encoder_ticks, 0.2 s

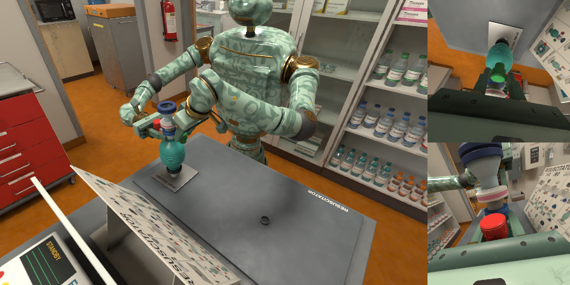R joints 70 29 -66 76 -44 61 -105, 559 5 206, -4 100 0, 100 4 0, 38. L joints 87 26 -56 83 130 -114 2, 557 73 237, -1 -50 -87, 100 -1 -1, 37. Torso joints 288. Base. Camera 925 489 625, -62 -49 -61, -63 77 2
2841,2382,1294,2909,1548,2737,851,38,3034,2344,1415,2989,3531,755,2066,37,288,0,0,2048

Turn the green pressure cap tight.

2840,2382,1295,2910,1548,2736,850,29,3029,2370,1405,3052,3468,813,2169,37,288,0,0,2048
